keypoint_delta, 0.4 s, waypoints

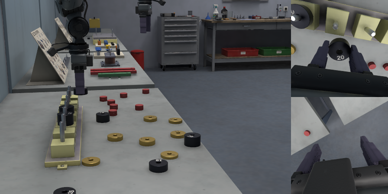R -1 143 2086, 0 100 0, 20 0 98, 94. L -224 293 1405, 0 100 0, -14 0 99, 47. Base. Camera 415, 0 22 97, 100 1 0

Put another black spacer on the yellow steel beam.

R500500500 L454486551500499490498499509 B500500500
